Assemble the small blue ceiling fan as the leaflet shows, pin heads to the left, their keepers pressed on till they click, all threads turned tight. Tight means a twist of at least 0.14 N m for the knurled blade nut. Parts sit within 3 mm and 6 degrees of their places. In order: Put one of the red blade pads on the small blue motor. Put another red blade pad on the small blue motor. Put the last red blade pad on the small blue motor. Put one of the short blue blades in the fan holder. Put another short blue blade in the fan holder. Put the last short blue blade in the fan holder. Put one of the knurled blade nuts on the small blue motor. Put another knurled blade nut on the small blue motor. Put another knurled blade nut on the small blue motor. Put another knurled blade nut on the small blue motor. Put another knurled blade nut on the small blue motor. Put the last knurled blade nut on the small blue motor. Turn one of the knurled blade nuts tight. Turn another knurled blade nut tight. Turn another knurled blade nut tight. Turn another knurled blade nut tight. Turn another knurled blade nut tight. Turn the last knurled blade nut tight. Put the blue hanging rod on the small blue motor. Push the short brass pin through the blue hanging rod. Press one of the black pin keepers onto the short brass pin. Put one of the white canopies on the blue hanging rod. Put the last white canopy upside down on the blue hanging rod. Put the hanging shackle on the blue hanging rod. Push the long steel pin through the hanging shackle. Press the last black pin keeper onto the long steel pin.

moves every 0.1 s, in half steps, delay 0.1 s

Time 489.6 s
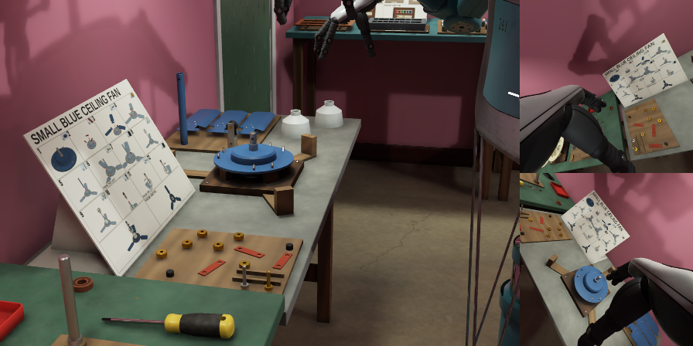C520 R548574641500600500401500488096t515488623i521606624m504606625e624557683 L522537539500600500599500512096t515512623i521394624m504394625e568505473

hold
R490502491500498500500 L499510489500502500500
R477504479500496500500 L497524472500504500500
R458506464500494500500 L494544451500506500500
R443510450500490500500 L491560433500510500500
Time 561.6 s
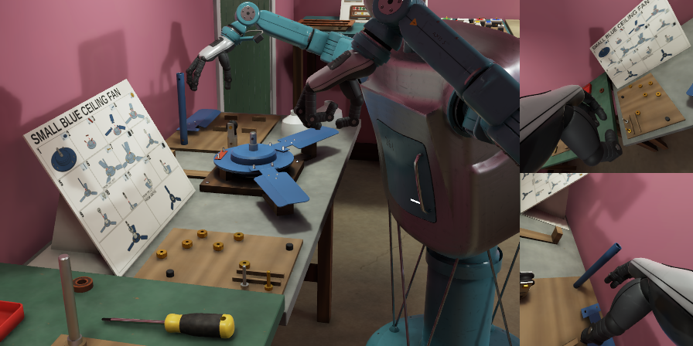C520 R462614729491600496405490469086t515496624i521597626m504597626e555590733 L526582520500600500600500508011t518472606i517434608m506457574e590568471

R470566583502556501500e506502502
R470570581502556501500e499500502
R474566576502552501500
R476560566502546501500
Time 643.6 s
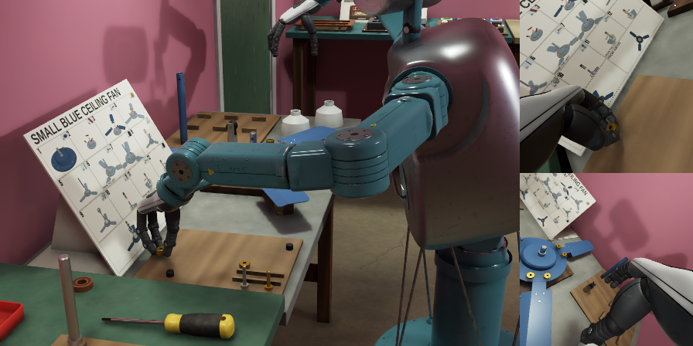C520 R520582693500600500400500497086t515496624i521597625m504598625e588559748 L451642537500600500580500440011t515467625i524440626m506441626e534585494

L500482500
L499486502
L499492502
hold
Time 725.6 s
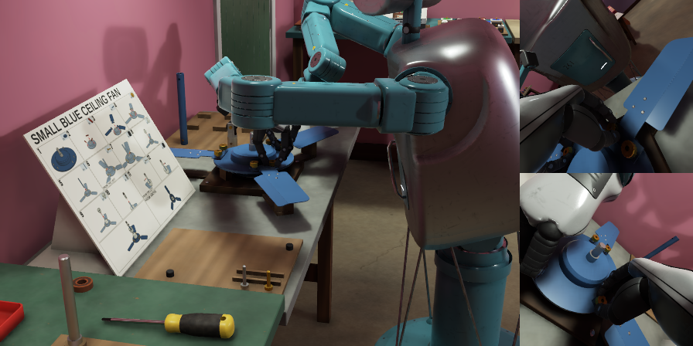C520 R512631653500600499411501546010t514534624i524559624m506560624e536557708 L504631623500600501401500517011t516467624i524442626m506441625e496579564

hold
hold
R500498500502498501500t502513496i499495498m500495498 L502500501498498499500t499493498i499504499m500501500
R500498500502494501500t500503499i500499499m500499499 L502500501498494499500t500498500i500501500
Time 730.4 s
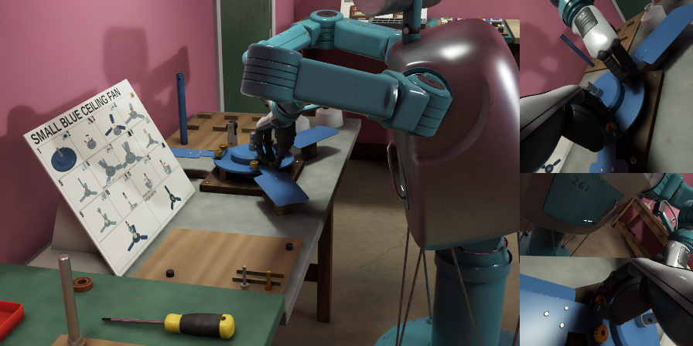C520 R511631653500600501522501402009t515534623i524558625m506558624e547573730 L505632623500600499551499414009t517465623i523440624m505442624e504560534

R500498500498572499500t502519493i498492497m500492497e542466530 L501498502500572500500t500481492i499509497m501508496
R500498500498568499500t502517494m500493497e532450513 L501498502502570501500t499484494i499507498m501507497
R500500500500566500500t502511496i498495498m500495498 L501500502502566501500t499482493i498508497e494526492
R498500499500564500500t502510497m500495498 L501500502500564500500t498480492m500508496
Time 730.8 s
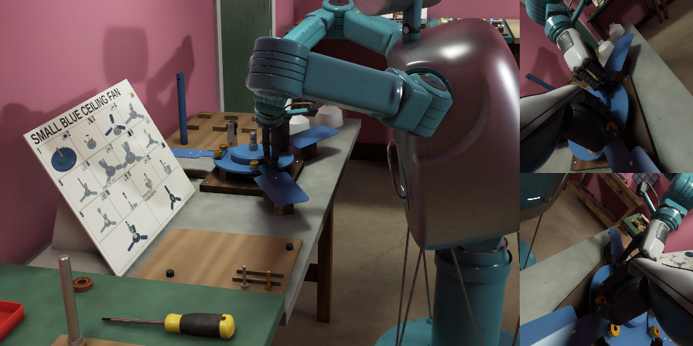C520 R512631653500600500471500404010t514534623i524559625m506560625e554563734 L504632623499600500503500400011t519466624i523440625m506441624e505560531

R498500499500562500500 L502500501501564498500t496480492
R500500500500562500500t503513496e505476495 L502498501501564498500t495480492i499509497
R500500500500562500500t504517494i498492497m500493496e498512506 L502498501500564500500t495478491i499510496m499509496e487528509
R499500502498564499500t505514496i499494498m500493497 L501500502500564500500t494478491i499511496e482536537
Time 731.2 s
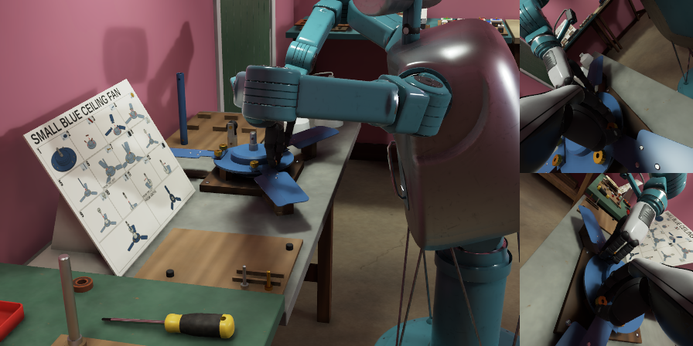C520 R512631653500600501432501426011t512533623i524559625m506560625e555558733 L504631623500600500458500409010t520466623i523440624m506442624e502569533

R499500502500574500500t506515496i499493498 L501500502498574499500
R498500501500586500500t507518494i498491497m499490496 L504500501498586499500
R498498501500596500500t508520493i498490497m499489495 L504500501500598500500e480520582
R501498498500604500500t508521492i497489496 L504500501500606500500t494480492i498510497m501505498
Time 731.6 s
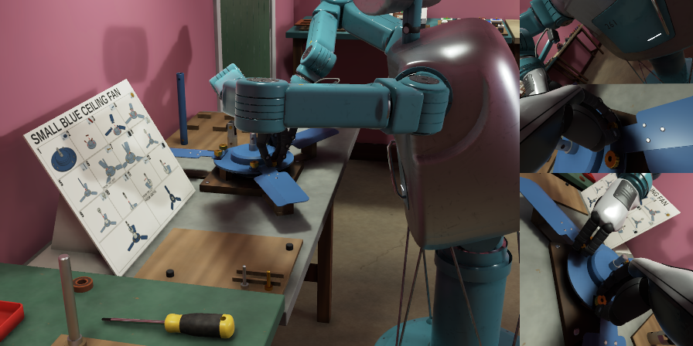C520 R511631653501600500403501478010t511534623i524559625m506558624e548559727 L504632624500600501414500449008t520465623i524440624m505444624e498577546

R499498498499610502500t509520492m499492496e428488406 L504498499498610501500
R499500502499612502500t508516494i498493497m499493497 L504500499498612501500
R499498502502586501500t509517494i498493497 L505500497498588501500t490482492m501503498e503498575
R499498502502544501500t510518494 L505498495498544501500t487483493i498511496m501501499
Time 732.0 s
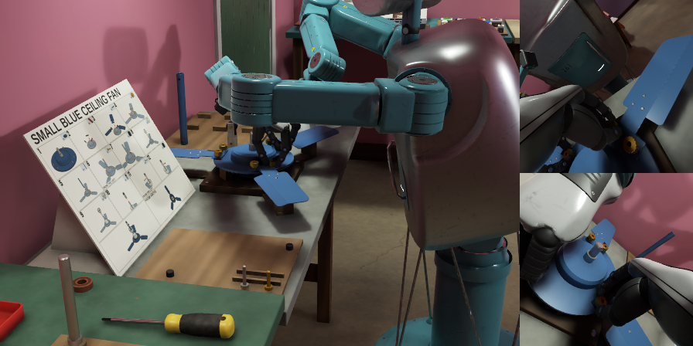C520 R511631653500600500413500549010t511534623i524558625m506558624e536559709 L504631625501600501402500519008t519465623i524438625m506447623e496578565

Ri498492497 L504500493498514501500t490484494m500498501
Ri498491497m500496498 L502500492t498483494i498513496m500498501
R498500499t510517494m500497499 Lt506489498m500500501
R498500499501498498500t505509498i499495499m500499500 Lt504498500i500504499
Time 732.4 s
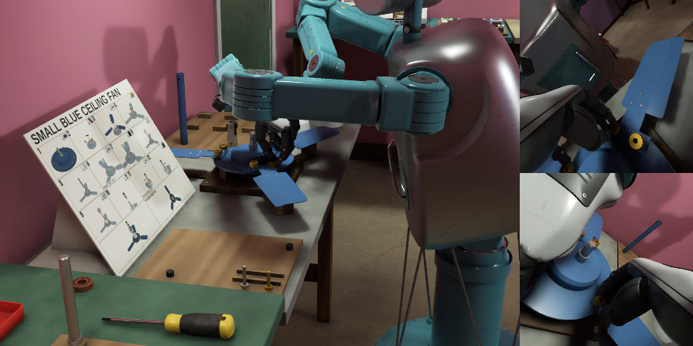C520 R512631653499600500416500554009t512534623i524559625m506556623e535559708 L505631624501600501403501525000t506456620i523442624m506444624e497578566

R499500498501496498500t499500500i500499500m499500500 L495502495498496501500t500504501i500498500m500503498
R499500498500490500500t500499500i500501500m500501500 L493502494498488501500t500505501i500497500m500501499
R499500498500478500500t500499500i500502500m500502500 L495502495498478501500t500505501i500497500m500500499
R498500499500460500500t501498500i500502500m500503500e520496534 L497502495498460501500t501506501i500497500m500498499
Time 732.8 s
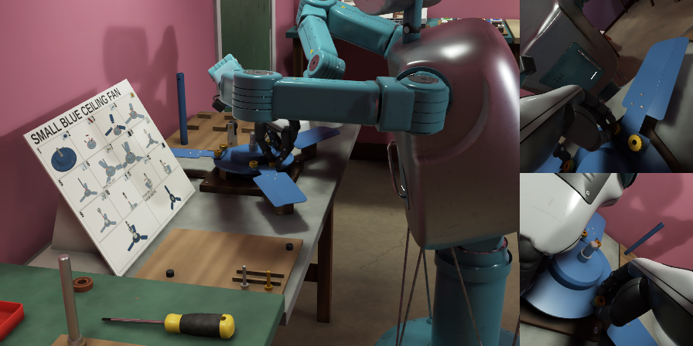C520 R512631653500600500411499546012t510532623i524561625m506557624e536559709 L505631624501600501401501517002t505459620i524439625m506445623e496578564

R498500499501438498500 L497504495498438501500t502506501e498498446
R500500500501424498500 L497502497498422501500t502505501i500499500m500498500
R500500500498418499500m501502500e555508575 L499502498498416499500i500501500e505492425
R500500500498418499500 L499502496500416500500t503502500
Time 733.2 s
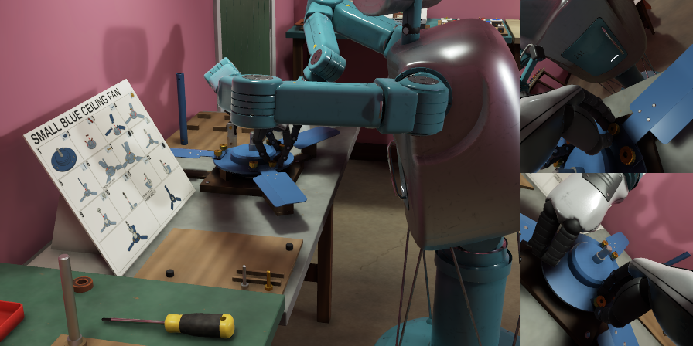C520 R511631653500600500400500496015t511530623i524562625m506560624e544559723 L504631624500600500406500466010t505465621i524437625m506443623e497577551

R500500500500418500500 L499502496500418500500t503501500
R500500500500436500500 L501500498500436500500
R500500500498468499500e522500518 L501500498500466500500t502499500e508488471
hold
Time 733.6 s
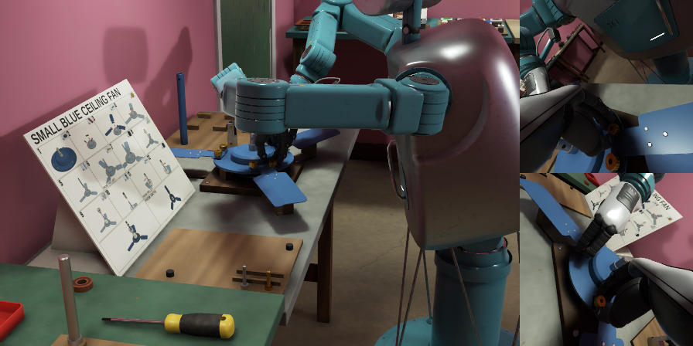C520 R511631652500600500411500454016t511530623i524562625m506560623e552560731 L504631624500600500429500429012t506467621i524438625m506442623e499575540

Lt502498500
Rm499499500
Rt504504501i500496500m500504502 Lt510506503i500503500m500496502
L501502498t509506503i500503501
Rt503504501i500499500
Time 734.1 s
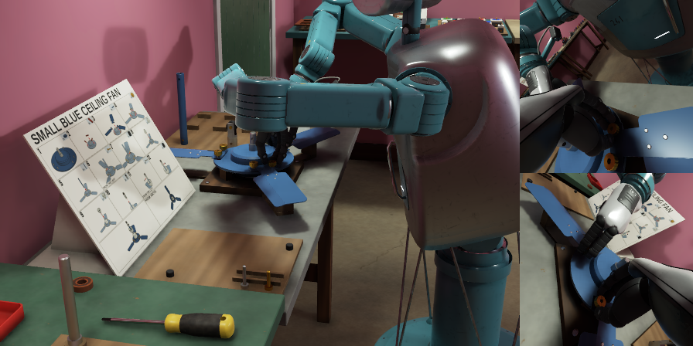C520 R511631652500600500411500454015t513532624i524561626m506562625e552560731 L504631623500600500430500429015t511470623i524440625m506440624e499575539

R501500498500502500500t502509497i499495498m500496498 L499500498500502500500t503491499i500502499m500503499
R501502498500506500500t503518493i498490496m500491496 L499500498500506500500t502481495i499506497m500508497
R501502498500512500500t503522491i497488496m500489496 L500500500500510500500t502477493i498509496m499510496
R500500500500528500500t504521492m500493498 L501500502500528500500t502483495i498508497m499508497
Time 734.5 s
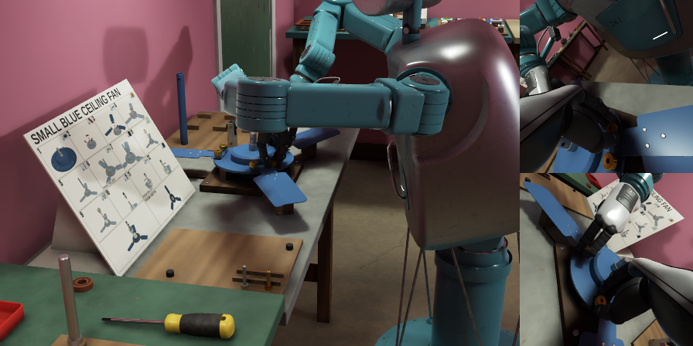C520 R512631652500600500410500457011t513534624i524560625m506559623e551560731 L504631623500600500428500431012t515467624i524440625m507441624e499575540

R500500500500552500500t505522491m499493497 L502500501500552500500t502483494i498508497
R498500499500574500500t506521492i498488496e451488443 L502500501498574499500t502480492i498510496m500508496e488508567
R498500499500586500500t507517494i499490496m499493497 L502500501498588499500t501478491i498511496m500509496
R498498499502592501500t509518494i498490496 L502500501500594500500t500478491e493504587
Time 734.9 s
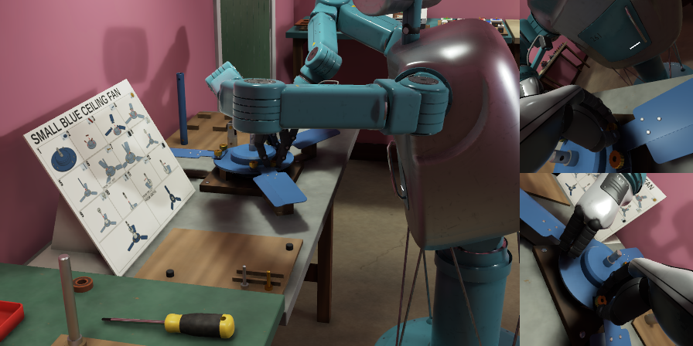C520 R512631652501600499400501497008t509536623i524559625m506558623e543559721 L504631623500600500406500466010t518466623i523440625m506443624e497578553

R498498499502596501500t510517494m500495498e444494408 L502500499500596500500t497478491i499512495
R500498500502576501500t512516495i497493497m500496499 L502498499498576499500t493479491m500506497
R500500500502538501500 L501498496498538499500t490480492m500504498
Rt512514495i498492497m500499499 L501498496500512500500t487481492m501502498
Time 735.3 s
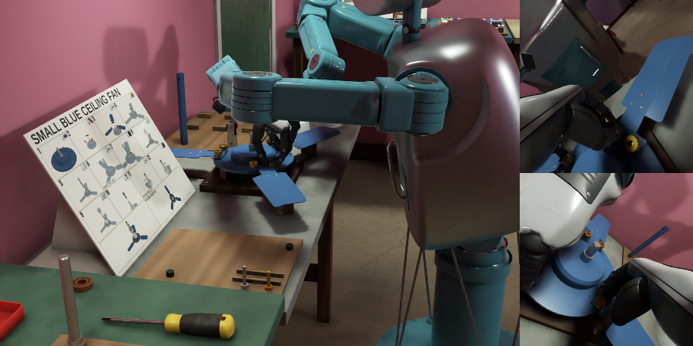C520 R512631653500600500415500552007t508536623i524559625m506556623e535559708 L504632624501600500403501523006t525465623i524440625m505447623e497578566

Rt512513496 Lt486482493i498512496m501501499
Lt485483493
Rt506507498i499496498 L502498501499500502500t495492498i499505499m500503499
R499498498500496500500t499500500i500499500m500499500 L501500502500498500500t503500500i500497501m499504499
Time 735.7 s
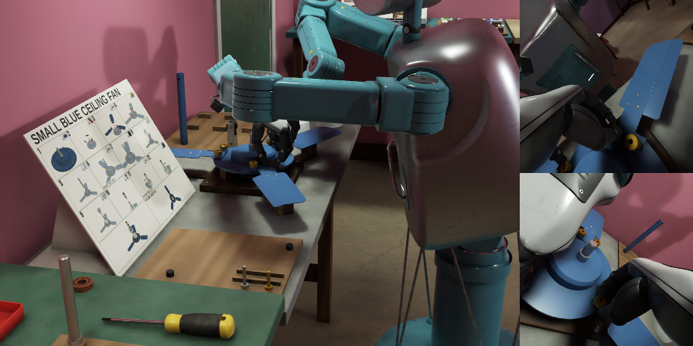C520 R512631652500600500416500554007t509536623i524559625m506557623e535559707 L504631623500600500403500524007t522465623i524443624m506442624e497578565

R499498496500488500500t499499500i500501500m500501500 L500500500500490500500t503501500i500496501m499503499
R499500496500478500500t500499500i500501500 L500500500500478500500t501501499i500496500m500501499
R499500498500454500500t501498500i500502500m500502500 L500500500500454500500t500502500i500497500m500500499e498496462
R499500498498420499500m500502500e544502570 L498500499500422500500
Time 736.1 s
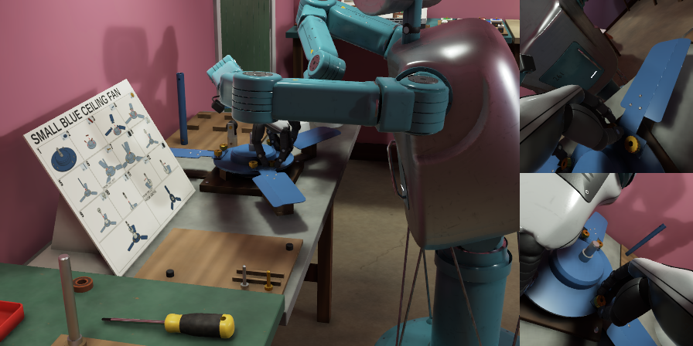C520 R512631652500600501410500543011t507534623i524561625m505558623e537559711 L504631623500600500401500512012t525467623i524438625m505443624e496578561

R499500498498398499500t501498500i500502500 L498500499500400500500i501500500m500501499
R500500500500392500500i499500500m500502500e573510592 L498498499500392500500t500499500i500501500e512490400
R500500500500396500500m500501500 L501498498502396501500
R502498501500406500500i500499500e555494550 L501498498502406501500m500502499e521476421
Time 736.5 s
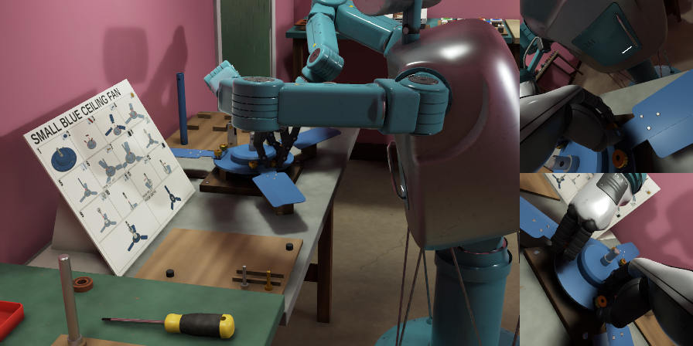C520 R512631652500600501404501472015t508531623i523563625m505561623e550560729 L504631623500600499417499444013t525468623i524438625m505442623e499576542

R501500502498414499500t500501500 L500500500502414499500
R499500502498422499500m500499500e522480510 L498500499502422499500
R498500499498432499500e507494504 L501500498500430500500m500503498e521450468
R499500498500436500500e497532512 L501500498500436500500t500499499
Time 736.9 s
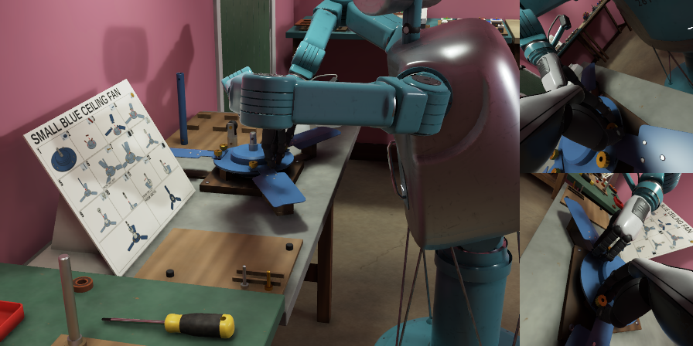C520 R512631652500600500442500419014t508532623i524562625m505560623e555558733 L504631623500600500470499405013t525468623i524438625m505442623e503568532

R500500500500450500500 L500500500500452500500m500503499
R500500500500474500500 L501498498502476501500m500503499e509474496
R502500499500492500500 Lm500503499
hold
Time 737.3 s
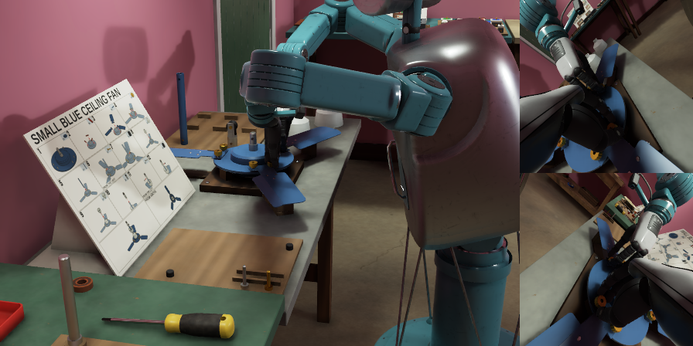C520 R512631652500600500462500408014t508532623i524562625m505560623e554564734 L504631623500600500492500400012t525467623i524438625m505442623e505562531

hold
Rt507503501i500496500m501504502 Lt490500502i500504501m501496502
hold
Rt506499501i500501500 Lt492503501i499500500
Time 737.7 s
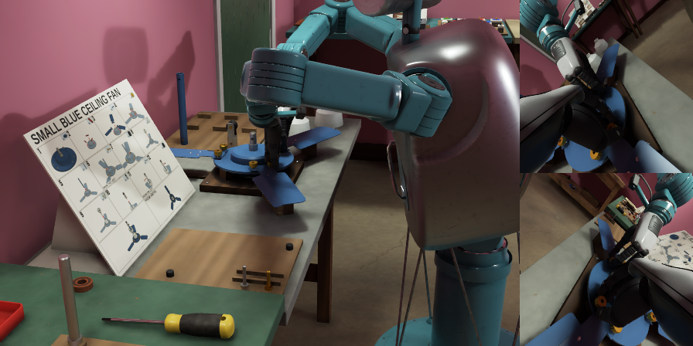C520 R512631652500600500462500408014t511532624i524561625m506562624e554564734 L504631623500600500492500400013t521468624i524439626m505441624e505562531

Rt503509497i499497498m500496498 Lt499492497i499503498m500504498
R501500498t503520492i498491496m500490496 Lt503486495i499505497m500506497
Rt503527489i498488496m499488495 Lt504488496m500505498
Rt504525490i498488496 Lt504485495i499506498m500506498
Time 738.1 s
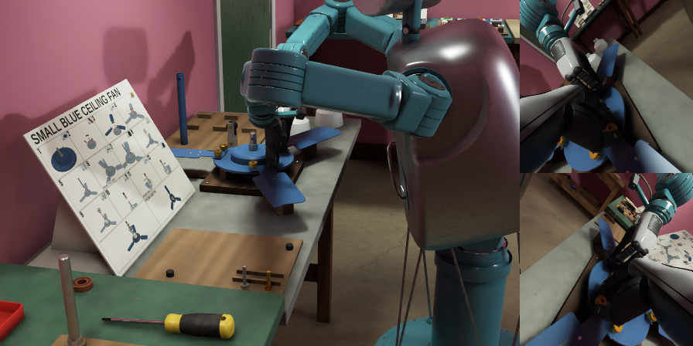C520 R512631652500600500462500408010t512534623i524560625m506560623e554564734 L504632623500600500492500400012t519467624i524440625m506441624e505562531

Ri498488496 Lt503483494i498508498m500507498
R499498498500506500500t505525490 L499498502500504500500t503481493i498508497m500508497
R499498498499512502500 L499498502500512500500t503479492i498510496m500509496
R501498498499526502500t505525490m500492497e506486500 L500500500500526500500t503477491i498511496m499510496
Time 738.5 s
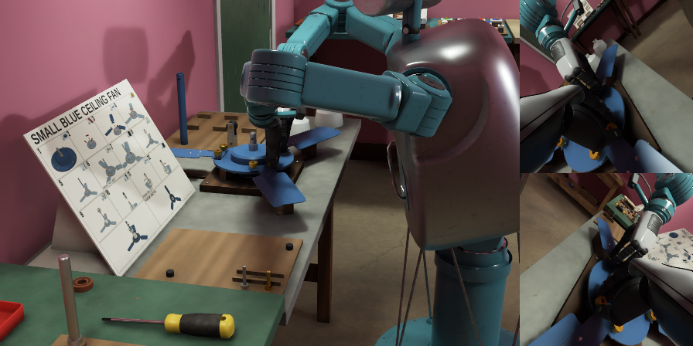C520 R512631652500600500458500409010t511534623i523559625m505559623e555563734 L504632623500600500488500401008t522465623i523442624m506442624e505563531

R500500500500548500500e504498501 L498500499500548500500t501478490m499510495
R501500498501566498500t505523491i498490496e497514503 L498498499500566500500t499478491i498512496m500511495
R501500498500580500500t506521492i498491497e485526496 L500500500500580500500t496482493
R498500499499588502500t508519493m500492497 L500498500500588500500t494485494m500509496
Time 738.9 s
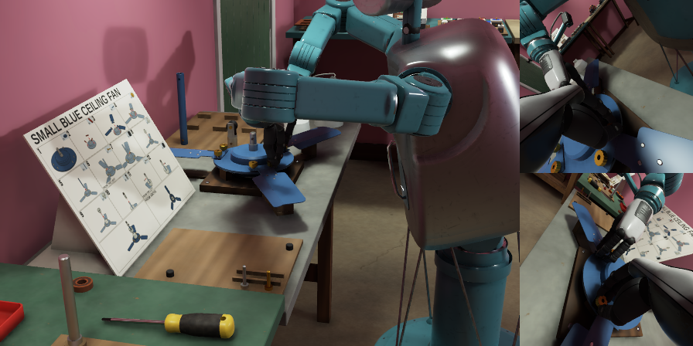C520 R512631652501600501423501436008t507536622i524558624m506560624e554565734 L504632623499600500446500416002t529459621i523441625m506444623e501571535

R498498499499594502500t510517494i498492497 L502498499498592499500t490486495i498511496m500508497
R496498501499584502500t510515495i498493497m500493497 L501498496498584499500t489493498i499510497m500505498e483514570
R495498503501550502500t510516495m500491496 L499498496500550500500t488497500i499508498m500504499
R497498503502518501500t511516495m500492496 Lt489501501i500505499m500503499
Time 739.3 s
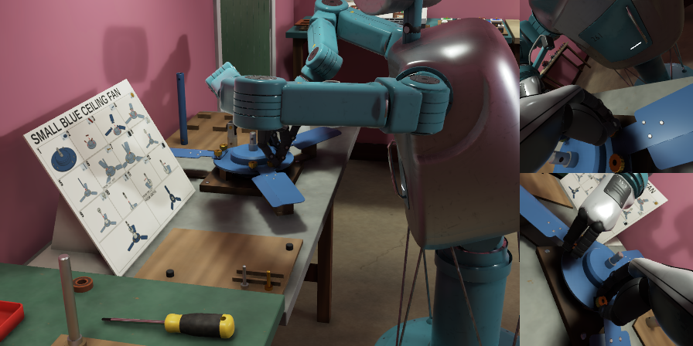C520 R512631652499600500401499485008t508536622i524559624m506558624e546566727 L505631623501600500410501456000t528453620i523444625m506446624e498576548

Rt510515495m500496498 Lt488504502i500503499m500501499
Rt509516494i498491497m500496498 Lt488507503i500501500m501500500
Rt506511497i499494498m500497499 Lt491508503m501499500
Rt501502500i500499500m500499500 Lt492511504i500498500m501496501
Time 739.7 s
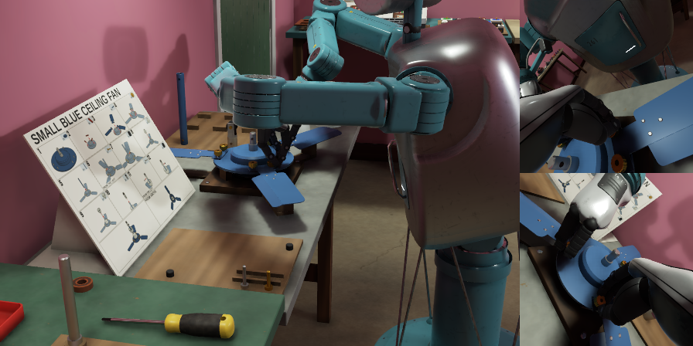C520 R512631652499600500401500487008t508536622i524560625m506558624e545566727 L505631623501600500410501457000t528454620i524444625m506444624e497576548

Rt500499500i500501500m500501500 Lt491516504i500493500m500492501
Rt500499500i500502500m500501500 L494502500t491518504i501490500m500491500
Rt501499500i500502500m500502500 Lt490519504i500492500m500493500
Rt501498500i500503500m500502500 Lt488520504
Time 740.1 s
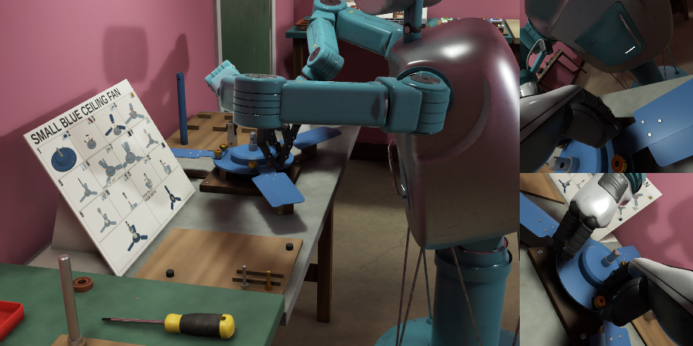C520 R512631652499600500401500487013t507534623i524562625m506561624e545566726 L505631622501600500410501457014t526463622i524434625m506434625e498576548

Rt501497500i500503500m500504500 Lt486521503
Rt501497500i500501500 Lt485512500
Rm500501500 Lt496499500
Rt502498500i500501500 Lt500495500
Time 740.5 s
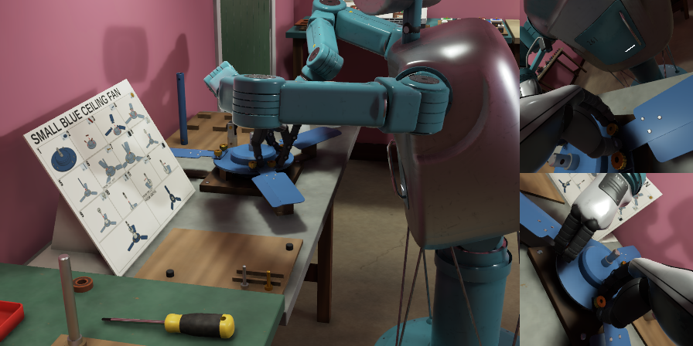C520 R512631652500600500401500487018t508531623i524564625m506564624e545565726 L504631623500600500410500457030t511479624i524434625m506434625e497576548

R500498500t504498501m500501501 L498496499t503494500
R500488500t505498501i500502500m500502501 L500478500500498500500t503496500
R498476499500498500500t504498501m500502501 L500466500500488500500
R494468500500492500500t503499501 L496474499500464500500
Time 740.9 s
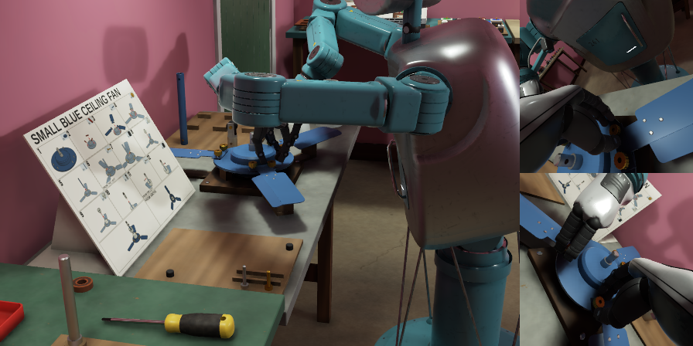C520 R511628652500600500401500486022t513528624i524566625m506565625e546564727 L504627623500600500411500454025t514473625i524434625m506434625e498574547

R490466499501486498500m500501500e520478511 L492488498500440500500t501500500e512482447
R482462499501478498500e523478514 L490496497500422500500e519474437
R475458500500468500500e524482517 L492496498500412500500e525464436
R471460501500460500500 L492498498500408500500e529454446
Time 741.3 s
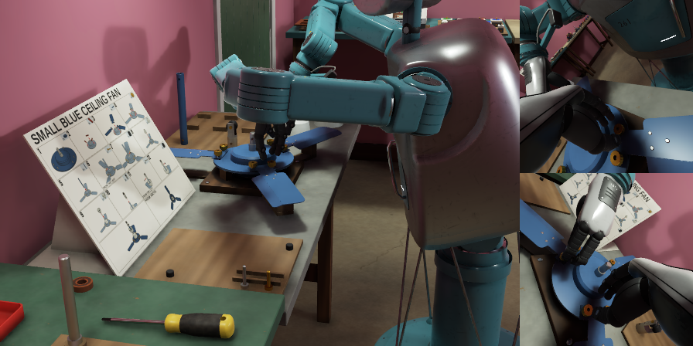C520 R508620652500600501405500470023t515528625i524566625m506566625e550560729 L502626622500600500448499415024t515473625i524434625m506434625e502568535

R468466502500458500500 L492498498500410500500
R468474502498458499500 L492498498502420499500e528432481
R470480502498460499500 L492500498502428499500e529424499
R471486501499462502500 L495498497500432500500e525436509
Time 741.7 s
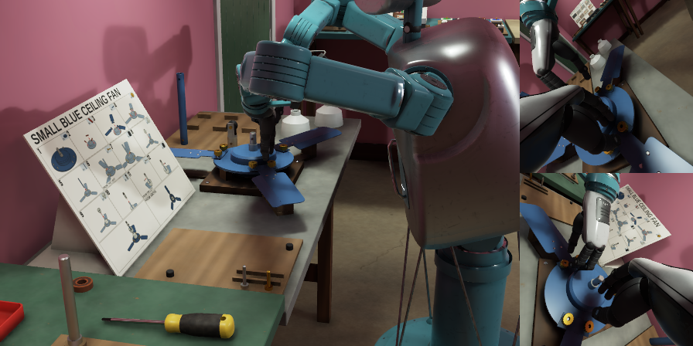C520 R501614652501600500420500440023t515528625i524566625m506566625e553560732 L500626622500600500511500401024t515473625i524434625m506434625e508554530

R471492501499464502500 L497498497498434499500e510472509
R471496501500464500500 L494498498500434500500e495508503
R469500500500460500500 L490500499502426501500
R465502501500454500500 L488500499502414501500
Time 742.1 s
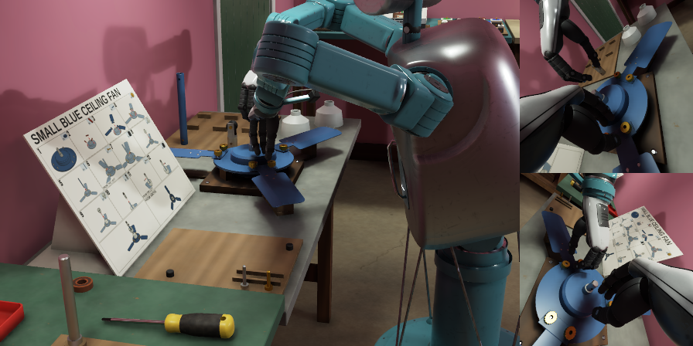C520 R495613652500600500437500422023t515528625i524566625m506566625e550564731 L499626621500600499553499415024t515473625i524434625m506434625e508552532

R462502502499450502500 L490496499502408501500
R463502500499448502500 L490496499500408500500
R463506500502448501500 L490498499500408500500e489478586
R463514500502450501500 L490500497500408500500e496478594
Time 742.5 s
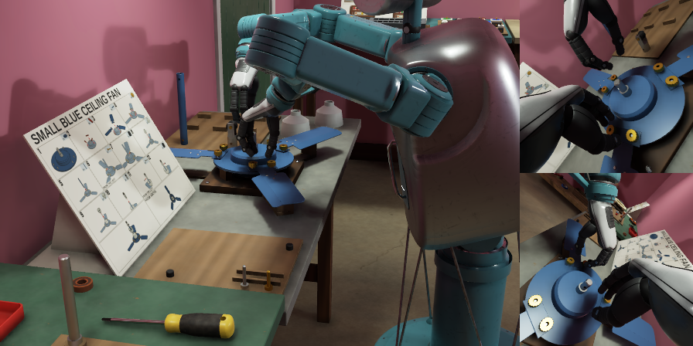C520 R487614652500600500470500405023t515528625i524566625m506566625e542572725 L497625621500600500594500466024t515473625i524434625m506434625e505550545

R463520500499452502500 L490500497500406500500e498484593
R465522501499454502500 L490498497498406499500e499494589
R469526500502460501500 L492500498498408499500e501502583
R473530501502464501500 L492500498498410499500e502506571
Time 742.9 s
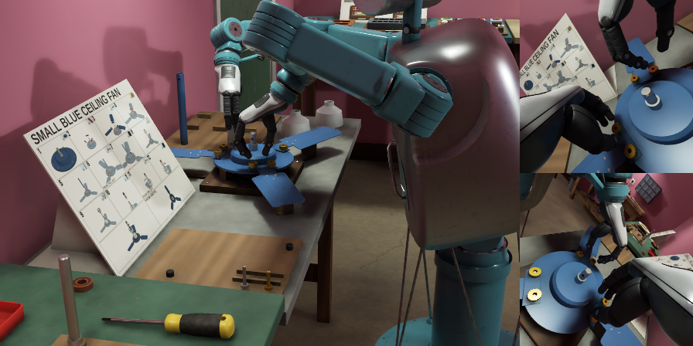C520 R480618652501600500503500400023t515528625i524566625m506566625e534577714 L495625620500600500594500534024t515473625i524434625m506434625e505548563

R477528500501472502500 L492500498498418499500e505504559
R484526500501478502500 L494500498500430500500e508500548
R487520501500484500500 L496502499500448500500
R492518500500488500500 L496504499500468500500
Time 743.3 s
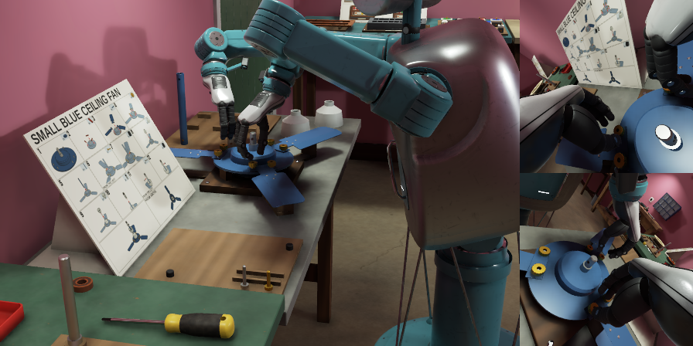C520 R476624652500600500520500402023t515528625i524566625m506566625e530581706 L494625620500600500565500576024t515473625i524434625m506434625e506549573

R494512498500492500500 L498506499500484500500
R498504499 L500504500
R500500500
L500500500500500500500
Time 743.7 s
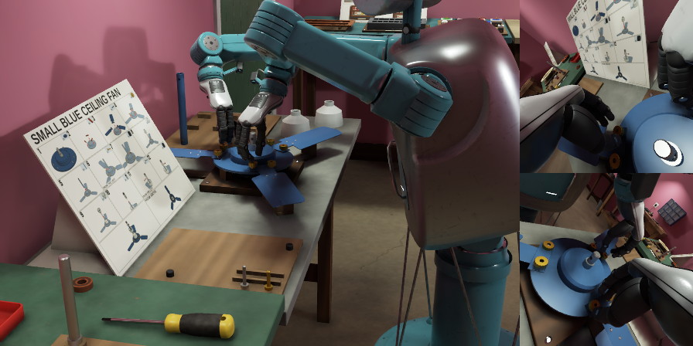C520 R475625652500600499524499403023t515528625i524566625m506566625e529582704 L493626620500600500559500581024t515473625i524434625m506434625e505550574

Rt500501500 Lt500498500m500501500
R500508500t501503499i500501500m500499500 L500508500t500497499
R499518502t500501500m500500501 L500518500t500499500
R499524502t500502499m500499500 L500524500t500498500
R500522500t501505499i499498500m500498499 L500522500t500494499i500502500m500503499
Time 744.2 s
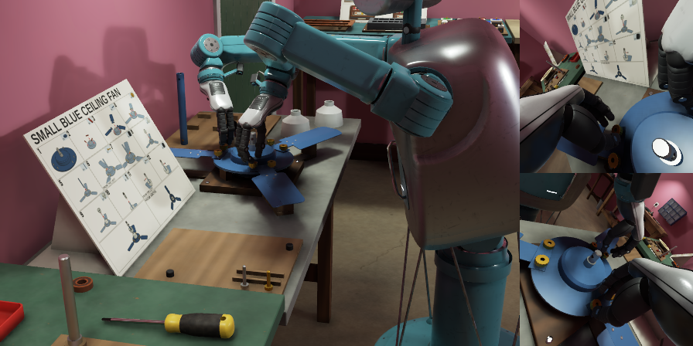C520 R475628652500600500524500403022t515529624i524567625m506566626e529583705 L493628620500600500559500581022t515471624i524434625m506434625e505551575

R500514500t501509498i499496499m500496498 L500514500t501489497i499505499m500505498
Rt501509498 Lt500502500i500501500m500500501
Rt500496501i501500501m500502501 Lt500505501m500498501
Rt499494501 Lt500506501
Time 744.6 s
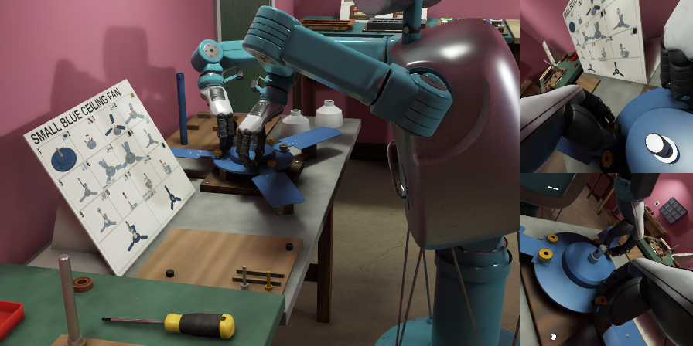C520 R475630652500600500524500403014t516534623i523563624m506563624e529584705 L493630620500600500559500581017t515468624i523436625m506437625e504552576

Rt499494501 Lt500503500
Lt500501500
Rt500504500i500496500m500496500 Lt500495500i500503500m500504500
R500500500502502501500t500506500i500494500m500495500 L500500500500502500500i500504500
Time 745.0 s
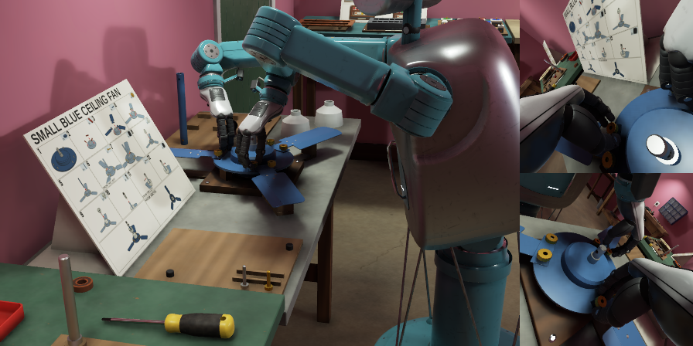C520 R475630652500600500524500403021t515528624i524564626m506565625e529584705 L493630620500600500559500581020t515471624i524436625m506436625e504552575

R500500500502506501500m500495500 L500500500500504500500i500504500m500505500
R500500500500508500500t500501500i499499500m500499500 L500500500500508500500i500504500
R500500500500510500500t501508497i499496498m500497498 L500500500500512500500t500493498i500502499m500502499
R500500500500518500500t502516494i498493497m500493496 L499500502500518500500t502483494i499506497m499507496
